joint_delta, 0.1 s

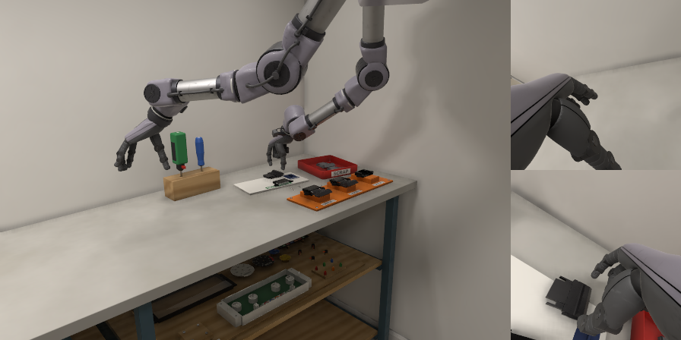R joints -11 21 65 -18 -34 71, 337 -521 853, -1 0 -100, 64 -77 -1, 40, tips 15 9 124, 24 84 126, 5 43 74, -11 40 66, -27 38 59. L joints 29 -15 55 160 49 -169, 623 5 996, 0 0 -100, -100 0 0, 96, tips 15 12 123, 26 -105 124, 5 -106 125, -16 -106 122, -40 -102 103. Torso joints 788. Base. Camera 114 1005 1298, 19 -94 -29, -98 -19 -3

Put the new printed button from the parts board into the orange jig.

R514497454478537522501t500500500i500500500m500500499r500500500l500500500 B500500500
